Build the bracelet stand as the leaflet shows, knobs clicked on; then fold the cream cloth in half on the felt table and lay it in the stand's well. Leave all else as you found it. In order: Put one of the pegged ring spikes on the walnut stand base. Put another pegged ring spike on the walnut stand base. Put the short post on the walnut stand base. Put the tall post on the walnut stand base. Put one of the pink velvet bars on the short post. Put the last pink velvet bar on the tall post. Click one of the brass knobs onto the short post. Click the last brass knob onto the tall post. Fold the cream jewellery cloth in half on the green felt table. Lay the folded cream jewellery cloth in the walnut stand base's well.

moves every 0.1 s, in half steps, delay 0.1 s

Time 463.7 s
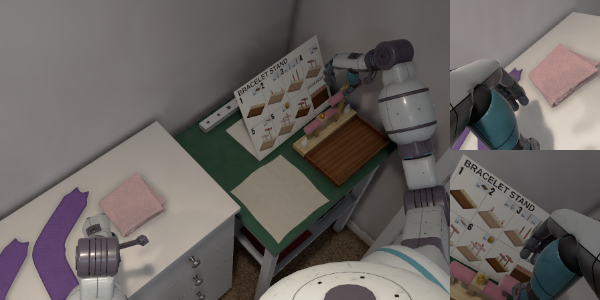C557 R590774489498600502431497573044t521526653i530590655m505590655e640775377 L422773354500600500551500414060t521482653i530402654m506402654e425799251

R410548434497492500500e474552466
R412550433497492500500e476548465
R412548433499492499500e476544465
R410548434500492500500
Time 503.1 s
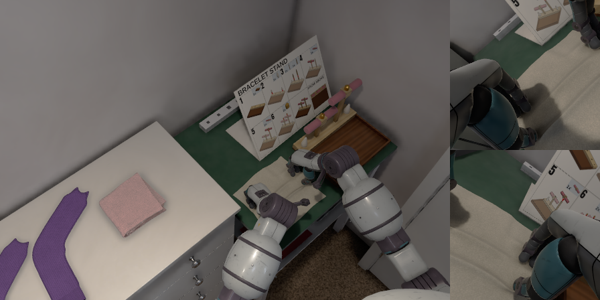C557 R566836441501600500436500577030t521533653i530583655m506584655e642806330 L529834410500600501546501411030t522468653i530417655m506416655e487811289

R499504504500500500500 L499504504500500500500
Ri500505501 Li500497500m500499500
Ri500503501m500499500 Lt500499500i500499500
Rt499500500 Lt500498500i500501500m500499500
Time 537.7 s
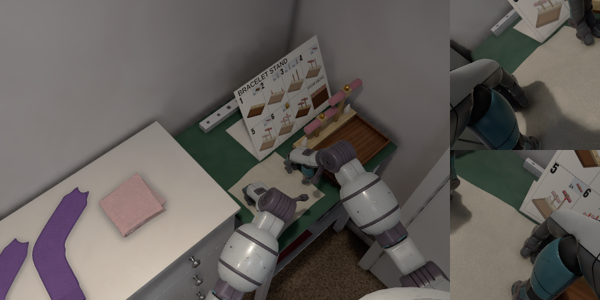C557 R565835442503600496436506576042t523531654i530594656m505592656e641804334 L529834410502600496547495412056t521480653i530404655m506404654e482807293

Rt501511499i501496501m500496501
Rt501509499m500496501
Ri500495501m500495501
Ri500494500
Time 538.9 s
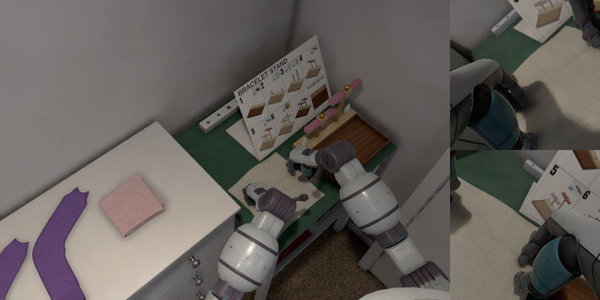C557 R565834443503600496435505576018t524543653i530575655m504588659e641804334 L529833411502600496547495412047t522473653i530406655m505405656e482807294

Lt501490500m500504501
Lt502490500m500504501
Lt501491499m500504501
Lt501493499m500504501
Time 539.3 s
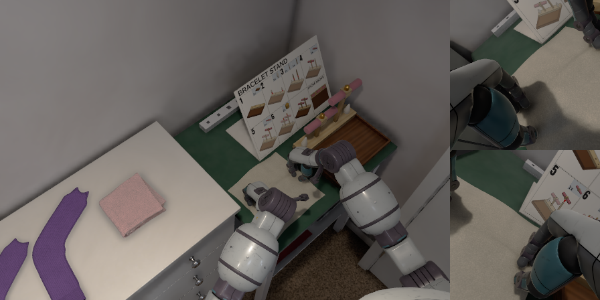C557 R565834443503600496435505576016t524543653i530572654m504588659e641804334 L529833411502600496547496412035t523462654i530407655m505406657e482807294

Lt501496500
Lm500505501
Lm500506500
L500508497
Lm500507500
Rt497496500i500505500m501488495 Lt497510500i500510499m501511496
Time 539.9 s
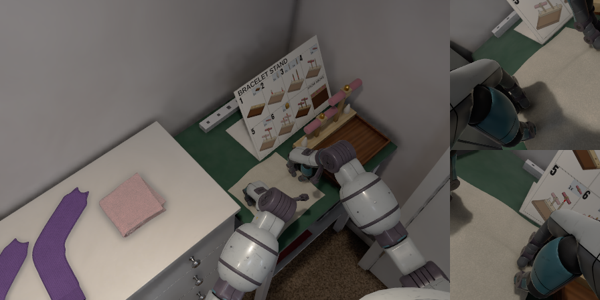C557 R565834443503600496435505576016t524543653i530572654m504588659e641804334 L529833411501600496547496412029t524457653i530408655m505407658e481807294

R503508497t497493500i500508500m502490495 L500504497t497513500i500506499m501509495
R501502499t498490500i500511500m502495495 L500498500t498515500i500501499m501504495
R497492503t499489500i500511500m501504497 L497490506t499511500i500495500m500496498
R494490506t500489500i500513500m500511500 L497492506m500493501
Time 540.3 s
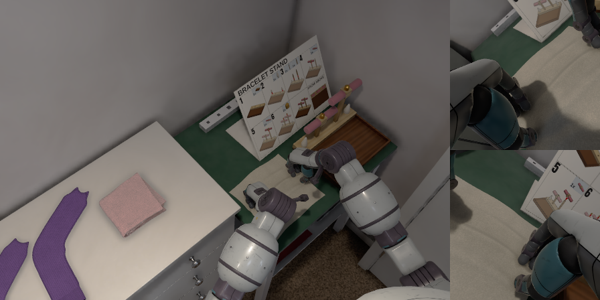C557 R565835442504600495436506576024t521535653i530581654m506579653e641804335 L529833411502600495547495412036t522471654i530412654m506415653e481807294

Rt500491500m499511501 L497498503
Rm499507502
Rm500503501
hold
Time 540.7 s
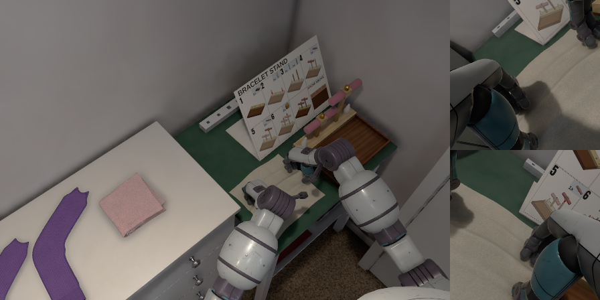C557 R565834443504600495436507576046t521525653i530591654m506591654e640803335 L529832411502600495547495412045t521475654i530409655m506409654e481807295

hold
Rt500505500i500497500m500497500 Lt500494500i500504500m500503500
Rt500509500i500494500m500493500 Lt500492500i500507500m500507500
Rt500511500i500491500m500490500 Li500510500m500510500
Rt500504500i500490500m500495500 Lt500494500i500505500m500505500
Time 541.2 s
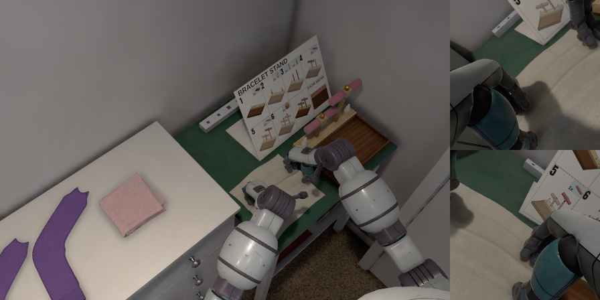C557 R565834443504600495436507576036t521531653i530587654m506586654e640803335 L529832411502600495547495412035t521469654i530414655m506414654e481807295

Rt500503500i500496500m500495500 Lt500495500i500506500m500505500
Rt500502500i500496500m500496500 Lt500499500i500501500m499500500
Rt500503500m500497500 Lt500496499i500504499m500502500
Ri500497500m500499500 Lt500498500i500501500
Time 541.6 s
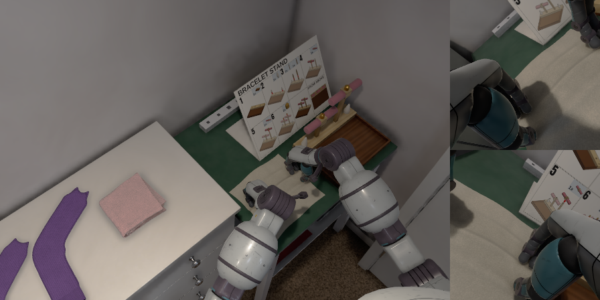C557 R565834443504600495436507576025t521535653i530581654m506580654e640803335 L529832411502600495547495412025t521465654i530420655m506419654e481807295

Rt500501500i500499500 Lt500497499i500502500
Rt500502500i500499500m500499500 Lt501493498i500505499m500502499
R500500500t500501500i500501500 Lt499500500i499500500m500501500
R499500501 L496500501t500502500i500498500
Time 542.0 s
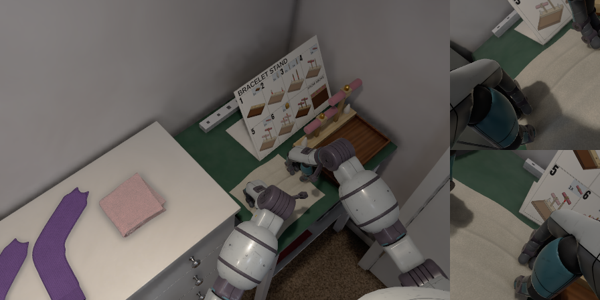C557 R565834443504600495436507576020t522538653i530578654m506578654e640803335 L529832411502600495547495412016t522459652i530424654m506421654e481807295

R496498504 L494500503t499504501i500497501
R493498507503500500500m500501500 L492498506501500501500
R494498509 L492500506
R496502507 L492502506
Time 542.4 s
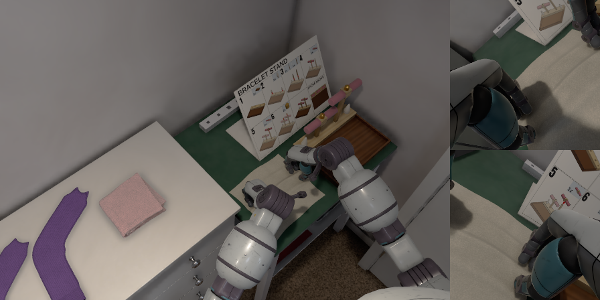C557 R564833444504600496436506576021t522538653i530579654m506579654e640803336 L527831412502600496547495412021t521463653i530421655m506421654e481807295

R494504506 L493506504
R496508504 L494508503500502500500
R497508503 L496508501
R499506501 L499506501
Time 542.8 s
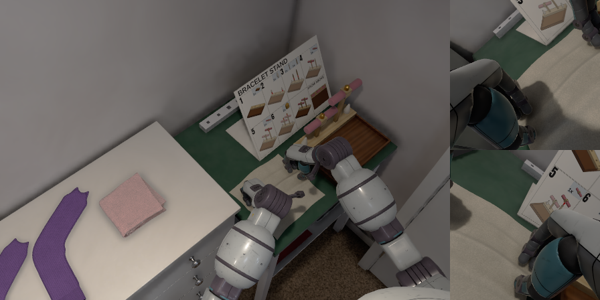C557 R563834445504600496436506576021t522538653i530579654m506579654e639803337 L526833413501600496546496411022t521463653i530421655m506421654e480806295

R499504499 L500504500
hold
R500502500
hold
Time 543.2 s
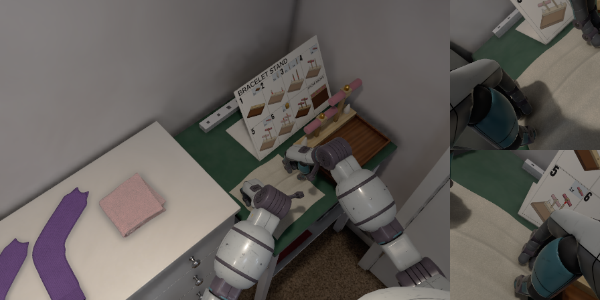C557 R563835445504600496436506576021t522538653i530579654m506579654e639803336 L526833413501600496546496411022t521463653i530421655m506421654e480806295

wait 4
R499498499
hold
hold
hold
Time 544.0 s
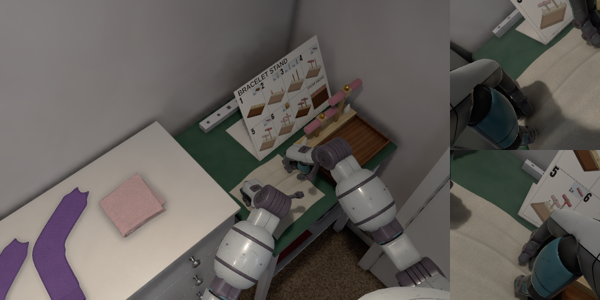C557 R563835445504600496436506576021t522538653i530579654m506579654e639803337 L526833413501600496546496411022t521463653i530421655m506421654e480806294

R504502496 L504502496
R508502491 L507502493
R513504487 L510502490
R511502489 L510500493
R507502493 L506502494
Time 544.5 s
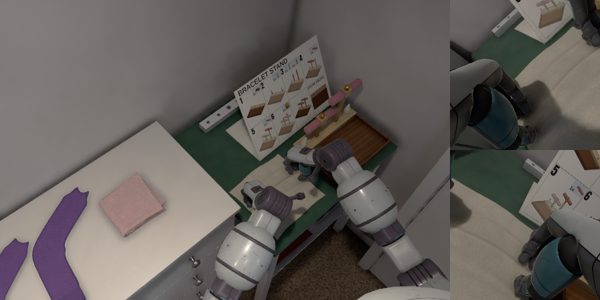C557 R564835444504600496436506576021t522538653i530579654m506579654e640803335 L527833412501600496546496411022t521463653i530421655m506421654e481807294

L501502499
hold
hold
hold
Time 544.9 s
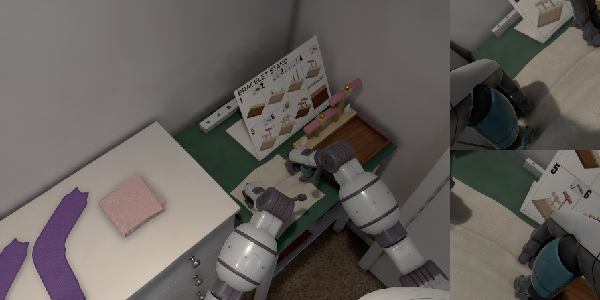C557 R565835443504600496436506576021t522538653i530579654m506579654e641804334 L528834411501600496546496411021t521463653i530421655m506421654e481807293

R500502500
R500504500 L500504500
R500506500 L500506500
R500506500
R501508499 L501508499
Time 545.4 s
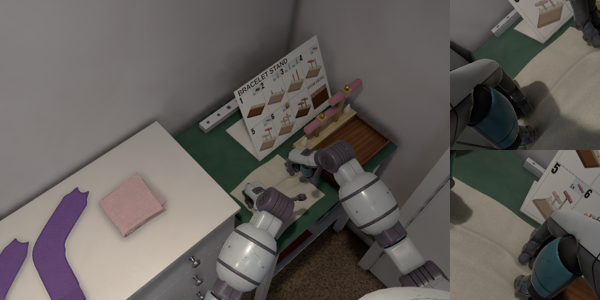C557 R565835443504600496436506576021t522538653i530579654m506579654e641804334 L528834411501600496546496411021t521463653i530422655m506421654e481807293

hold
R503506497i500500501 L501506499i500499500
R504506496 L504506496
R506506491 L507506493
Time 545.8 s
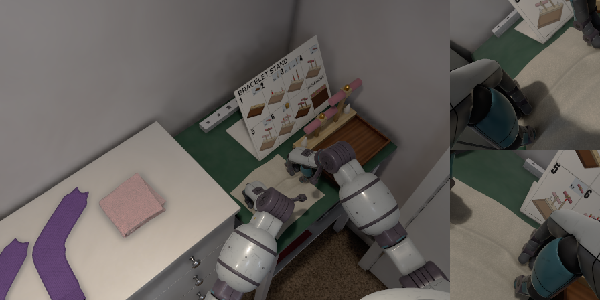C557 R565835443504600497436505576021t522538653i530579654m506579654e641804334 L528834411501600496546496411021t521463653i530422655m506421654e481807293

R507506490 L508506491
R508506491i500497499 L510506490
R508506491 L510504490i500503499
R507504493 L508506491i500504499
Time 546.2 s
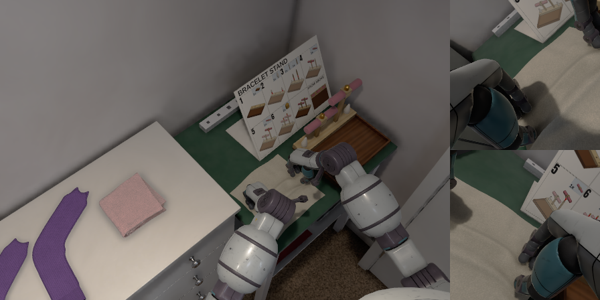C557 R566835441503600497436505576022t522538653i530580655m506579654e643804332 L529834410501600497546497412023t521463653i530418655m506421654e482808292

L506504494i500505499
L503504497499500499500t500498500i500503499
Ri500498499 Lt501494499i500505499m500502500
Lt501492498i500505499m500502499
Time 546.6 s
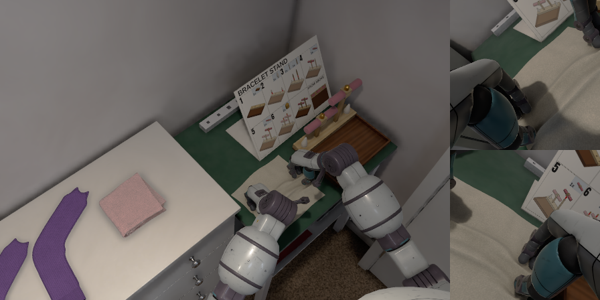C557 R567835440504600496436505576021t522538653i530579655m506579654e643805332 L530834409502600497546496412021t521462653i530421654m506421654e482808292

Lm500502499
Ri501499500 Lt500498500i500502500
Lt500502501
Rt500497500i500503501m500502500 L501500499t499503501i500499500m500499501
R500494500t500494500i500508501m499506500 L501494499t499508501i500494500m500495501
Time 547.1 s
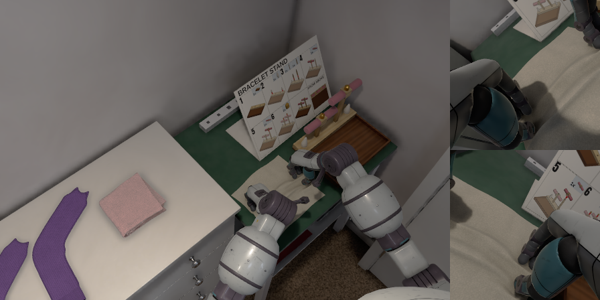C557 R567836440504600496436506576020t522538653i530577654m506579654e643805332 L530834409502600496546496412013t522457652i530424654m506423653e482808292

R500486500t500491500i500513501m499511500 L500486500t499517501i500485501m500486501
R501480501t500489500i500514500m500511500 L500482500t500522501i500480501m500483501
R501480501t500489500i500511500m500510500 L500482500t500518500m500484500
R501480499500500503500t500489500i500509500m500509500 L501480499
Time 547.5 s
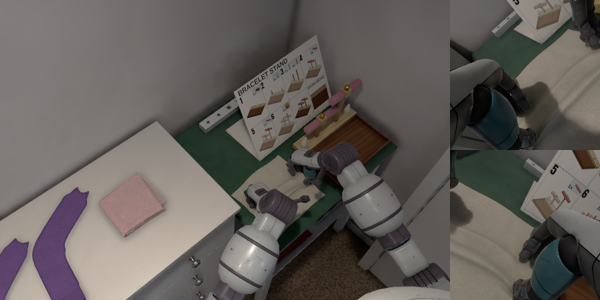C557 R567833440504600496436505576043t521527653i530591655m505591654e643804333 L530831409502600496546496411048t521476654i530407655m506408655e482808293

R503476497 L504474496501500501500
R507480493503500503500 L510478487m500499500
R508486489 L513488479503500503500
R510502487501500501500 L513502479503500503500
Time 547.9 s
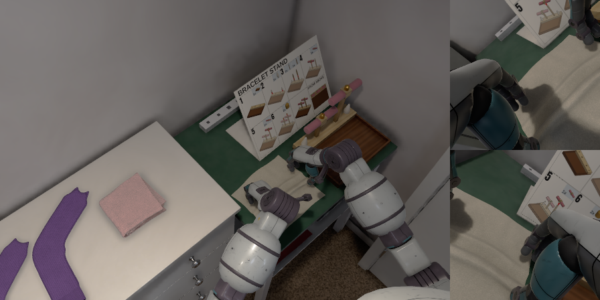C557 R567828440502600497436504576059t521519653i530598655m505598654e644804333 L531827408501600497546497411060t521482653i530402655m506402654e482808293

R510510490501500501500 L511510483
R506516494 L507514490
R501514499 L503514497
hold
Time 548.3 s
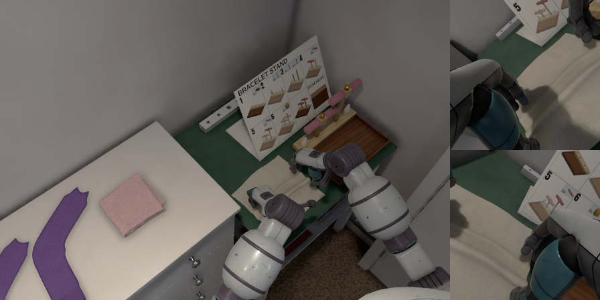C557 R569830438501600498436502576059t521518653i530598655m505598654e646805330 L533828404500600498546499411060t521482653i530402655m506402655e483809290

hold
hold
R501502499 L499502499501500499500
R501512499501500501500 L499512499503500500500
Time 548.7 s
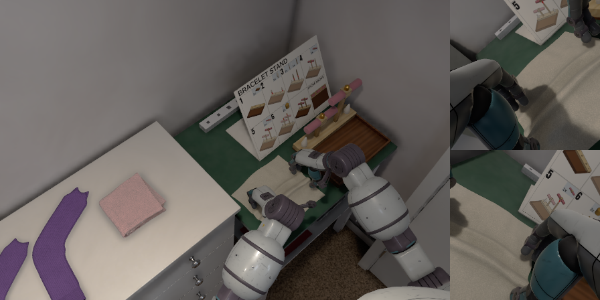C557 R569830438502600498436502576059t521518653i530598655m505598654e646805330 L533829404500600498546499411060t521482653i530402655m506402655e483809290

R500524500 L499524499
R499530499 L497530500
R500528500 L497528500503500500500
R500522500 L499520501
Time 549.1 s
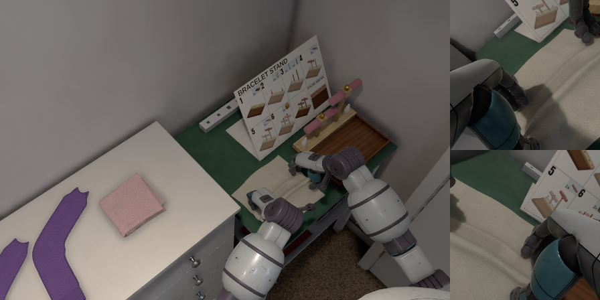C557 R569835438501600499436502576059t521518653i530598655m505598654e646806328 L532833404500600499546500411060t521482653i530402655m506402655e482810287

R500512500 L500514500i500499500
R501512499500502500500i499501500 L500510500
R500510500i500501500 L500508500
R501508501499500499500
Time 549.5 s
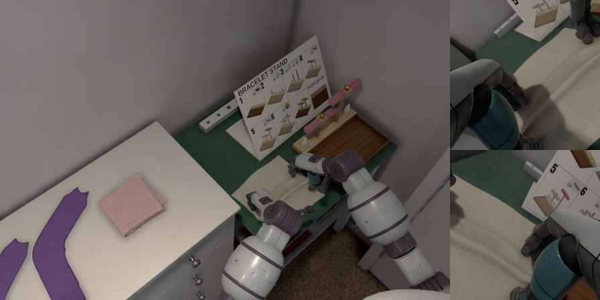C557 R569836438500600500436500577059t521518653i530598655m505598654e646806327 L532834404500600501546501411059t521482653i530402655m506402654e482810287

R501506501t501499500i500501500 L500506500
hold
R501504501 L499504501
hold
Lt500501501
L500504500
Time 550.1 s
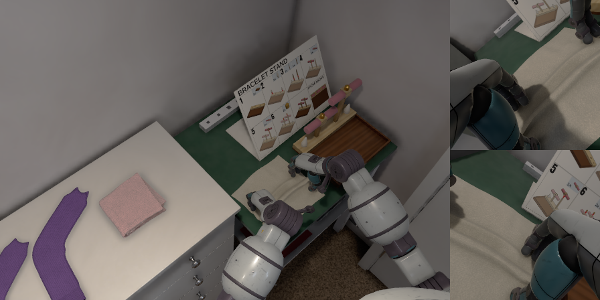C557 R569836438500600500436500577060t521518653i530598654m505598654e647806327 L532834404500600501546501411059t521482654i530402655m506402654e482810287

Li501499499
Rt501499500 Lt500501500
Li500499500
R501506501500500500500 L500504500497500500500t500502500i499500501
hold
Li500501500
R500504500t500499501 Lt500500499
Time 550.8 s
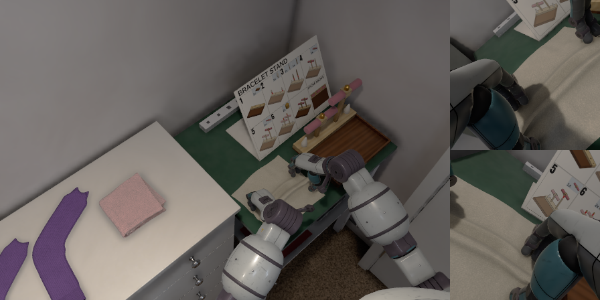C557 R569836438500600500436500576060t522518653i530598654m505598654e647806327 L532834404500600500546500411061t521483654i530401655m506401654e483810287

Lt500499500
Ri499501500 Lt500499500i500501500
hold
Rt500499500i500499500
Li500501500
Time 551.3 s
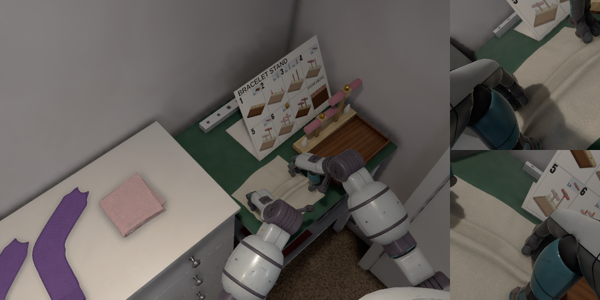C557 R569836438500600500436500577060t522518654i530598655m505598654e647806327 L532834404500600500546500411060t521482653i530401655m506402654e483810287

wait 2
R500506500t499499500 L500506500i500502500
L500504500500500500500
hold
L500506500
hold
Rt500499499
L500504500i499500500
R501504501i501500500
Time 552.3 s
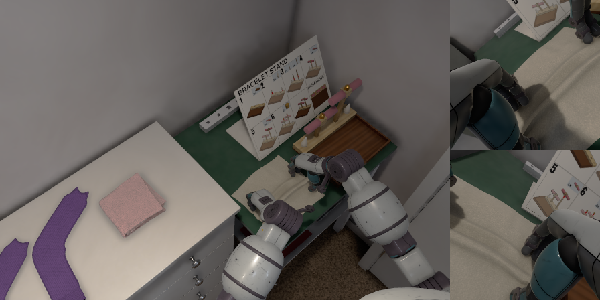C557 R569836438500600500436500577060t521517653i530598654m505598654e647806327 L532834405500600501546501411060t521483653i530403655m506402654e483810287

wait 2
Rt500501500
R500504500 Lt500499499
Li500499500
R500506500 L500506500i501499500
Rt500501501
Lt500501501
Ri499500500
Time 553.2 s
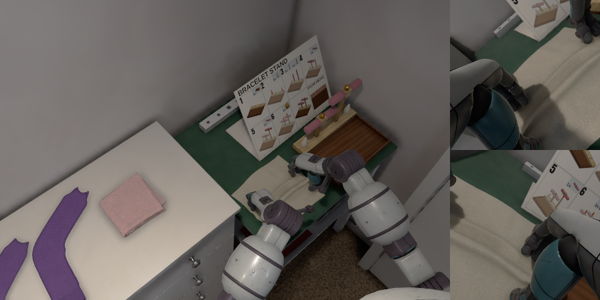C557 R569836438500600500436500577060t521517653i530598654m505598654e647806327 L532834404500600501546501411059t521482653i530402655m506402654e483810287

Lm499500501
Rt501501500
hold
Lt500501500
hold
Rt501502500i500498500m500499500 Lt500499500i500502500m500502500
R500506503t501506500i500495500m500495500 L499504501t500495500i500505500m500506500
R499506504t501509500i500491500m500492500 L497504503t500491500i500509500m500509500
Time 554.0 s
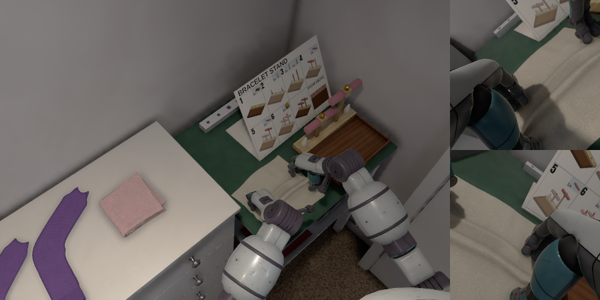C557 R569836438500600500435500576060t521518653i530598654m505598654e647806327 L532834405500600501546501411059t521482653i530402655m505402655e483810287

R497506506t500512500i500488500m500489500 L497504506t500488500i500510500m500512500
R496506504t500503500i500499500m501500500 L497504506t500497499i500502499m500502499
R496506504t501510498i500495499m501498499 L497504506t501490498i500506499m501504499
R497506506t501516497i500492498m500496499 L496504507t502484496i499510498m501505498
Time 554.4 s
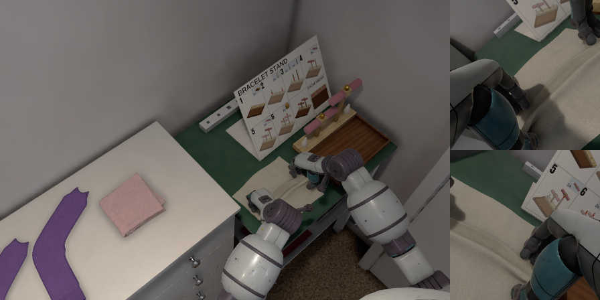C557 R568836438500600499436501577045t521523654i530589655m506589654e646806328 L532834405500600500546500411043t521474654i530412654m505411655e483810288

R497506506t502519497i500489498m500493499 L496504507t502482497
R497504503 L497502506i500507499m500505499
R497504503t500508498i500493499m500495499 L499500504t500494499i500505499m500504500
Ri500495500m500495500 L499500504i500503500m500504500
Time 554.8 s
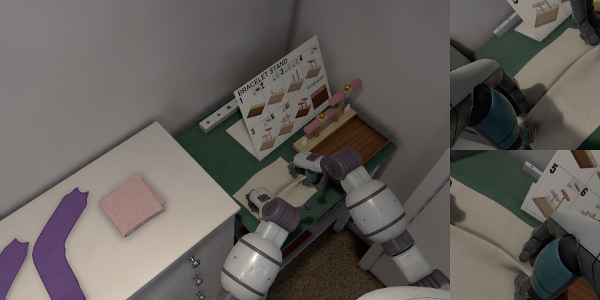C557 R567836440500600500436500577022t523540651i530582653m506584653e645806329 L531834407500600500546500411019t523458650i529421653m506416653e483810288

R499502501t499501500i500497500 Lt499501501i500501501
Rt500497502i500500501m500499501 Lt499504502i500499501m500501501
Rt500495502m500500501 L500502500t499505502i500498501
Rt500495502m500500501
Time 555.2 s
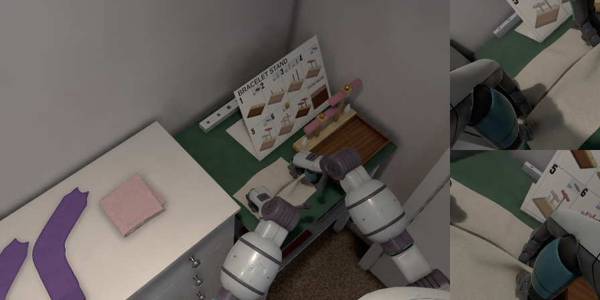C557 R567836440500600500436500577016t522543650i530578653m506580653e645806329 L531834407500600500546500411016t522458651i530423653m506419653e483810289

Ri500501501m500499500 Lt500503501m500501500
Rt499497501m500499500 Lt500503501
Li500499501
Lt500502501
Lm500500501
R500506500t500492501i500507501m500505501 L500504500t500506501i500494501m499495501
Rt499479502i500520502m500519502 L500506500t500516501i500483501m499485501
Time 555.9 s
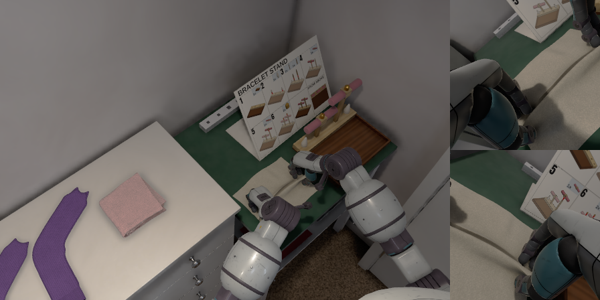C557 R567836440500600500436500577020t522538652i530578654m506579654e645806329 L531834407500600500546500411021t522463653i529422654m506420654e483810289

Rt500469501i500528501m500527501 Lt500525501i500480501m500482501
R500508500t500471500i500525500 Lt500523500i500478500m500480500
Rt500477498i500523498m500522498 Lt500519499i501479499m500482499
Rt500484498i500516498m500517498 Lt500512499i501482499m500484499
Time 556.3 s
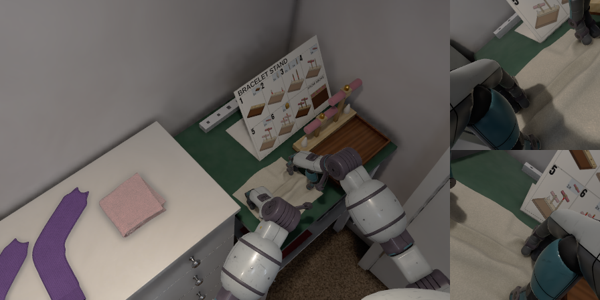C557 R567836440500600500436500577074t521510653i530605655m506602655e645806329 L531834407500600501546501411064t522486654i529402655m506401654e483810288

Rt500487499i500508499m500516499 Li501487499m500489500
Ri500498500 Lt500503499m500493500
Rt500496500i500496501 Lt499500500m500494501
R501506501t500510501i500493501m500498501 Lt500492500i499506501m500500501
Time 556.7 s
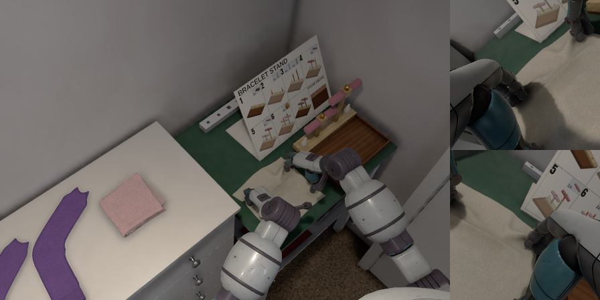C557 R567836440500600500436500577098t521497652i530616654m506616653e645806329 L531834407500600500547500411083t522493653i530387654m506391653e483810288

Rt500519501i500490501m500493501 Lt500485500i499512501m500504501
Rt501523501i500487501m500491501 Lt501480499i499515500m500506500
Rm500492501 Li500510500m500506500
R500510500t501511500i500493500m500494500 Lt500491500i500506500m500507500
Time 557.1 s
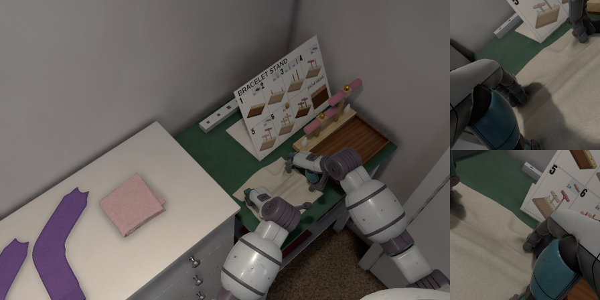C557 R567836440500600500436500577076t521511653i530606655m506610654e645806329 L531834407500600501546501411062t522478653i529399654m506393654e483810289

Rt500505500m500495500 Lt500498500m500506500
R500510500t500502500 Li500503500m500505500
R500508500t500501500m500497500 Lt499502500m500504500
Lt499503501
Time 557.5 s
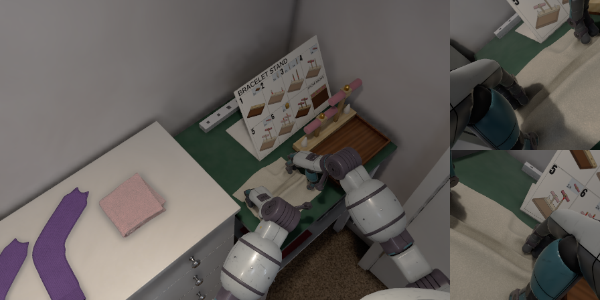C557 R567836440500600500436500577069t521515654i530604655m506605654e645806329 L531834407500600501547501411053t522473652i530401655m506399654e483810288

R500506500t500500499i500498500
hold
Rm500498500 Lm500501500
Ri500498500
R501508499t500500501 Lm500501500
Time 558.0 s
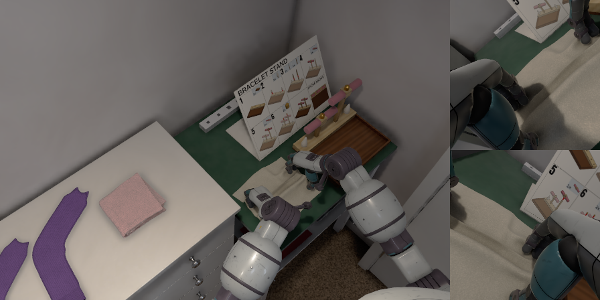C557 R567836440500600500436500577069t521515653i530603655m506604654e645806329 L531834407500600501547501412052t522473653i529401655m506401654e483810289

Lt499503500
hold
Rt500499500
R500508500
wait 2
R501506499503500503500 L501504499501500501500
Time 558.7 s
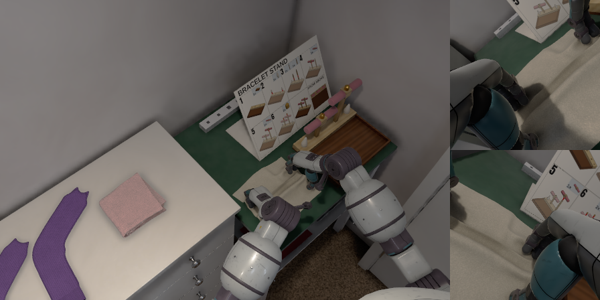C557 R567836440500600500436500577067t521515653i530603655m506603654e645806329 L531834407500600501547501412053t522475653i529401655m506401654e483810289

R503502497511500508500 L503504497511500506500
R504502496516500513500 L503504494517500508500
R503504497513500510500t500497500i500503500m500502500 L501506496513500507500
Rt500492500i500506500m500506500 Lt500509501i500499500
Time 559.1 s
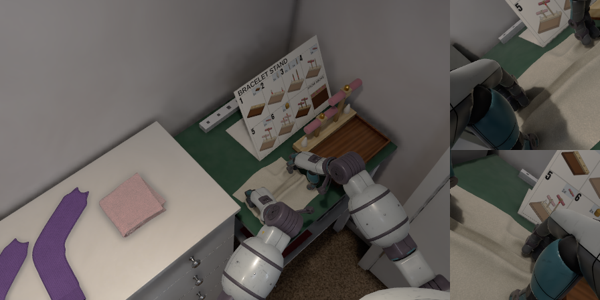C557 R567835439494600507436491576067t521515653i530602655m506603654e647807324 L531833407496600509547509412051t522474652i529403654m506402654e482811286

R500510503t500486500i500509500m500509500 L500508503t500515501i500495500m500496500
R503510500t500485500 L501508501t500521500i500492500m500493500
R507510493t500485500 L506510494t500522500
R513510484t500485499 L513510487t500522499
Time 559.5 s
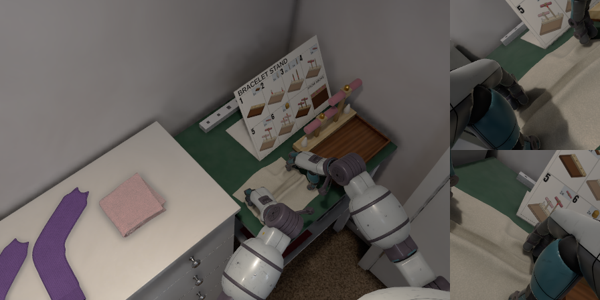C557 R567835440494600507436491576082t521509654i530611655m506611654e647807324 L530833407496600509547510412066t522483653i530396654m506396654e482810286

R518508479t500486499 L515508481t500520499
R521508476 L518508481t500518499
R522508477 L518508481
R520508477t500495499 L518508481t501510500
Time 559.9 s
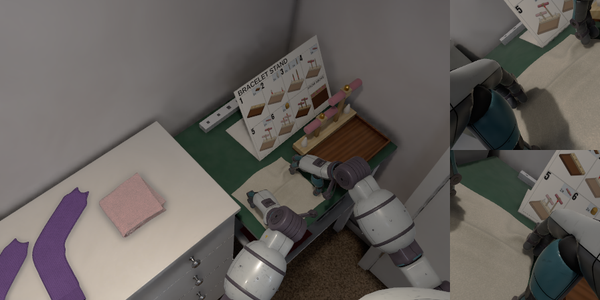C557 R571835435494600507436491576091t521500653i530611655m506611654e651808320 L533833404496600509547509412079t520494652i530395654m506395654e483811284

R521508479 L517508480t501508500
R518508479t500498499 L514508483t502506500
R517508483 L513508487t502505500
R513508487t500499500 L510508490t502504500
